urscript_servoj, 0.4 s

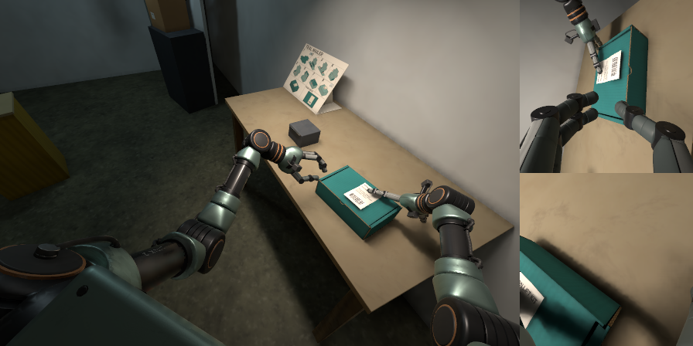R joints 44 1 47 17 -59 87, 757 -198 48, 54 23 -81, 3 -97 -25, 126, tips 0 -103 125, 12 102 129, -12 102 129. L joints 33 4 75 57 -80 -41, 665 82 172, 36 -79 -49, -52 27 -81, 20, tips 0 19 145, 12 -18 146, -12 -18 146. Torso joints 771. Base. Camera 124 36 685, 63 30 -71, 43 -90 0
servoj([0.7758, 0.0246, 0.8139, 0.2976, -1.0285, 1.5163]) # right
rq_move(0) # right
set_thumb([0.000, -0.103, 0.125]) # right
set_index([0.012, 0.102, 0.129]) # right
set_middle([-0.012, 0.102, 0.129]) # right
servoj([0.5796, 0.0681, 1.3046, 1.0031, -1.3924, -0.7228]) # left
rq_move(215) # left
set_thumb([0.000, 0.019, 0.145]) # left
set_index([0.012, -0.018, 0.146]) # left
set_middle([-0.012, -0.018, 0.146]) # left
set_torso([0.771])
set_base([0.000, 0.000, 0.0000])

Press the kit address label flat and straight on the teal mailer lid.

servoj([0.7601, 0.0066, 0.9093, 0.2060, -1.1115, 1.5550]) # right
set_thumb([0.000, -0.096, 0.130]) # right
servoj([0.5759, 0.0668, 1.3144, 1.0011, -1.3945, -0.7182]) # left
set_middle([-0.012, -0.017, 0.146]) # left
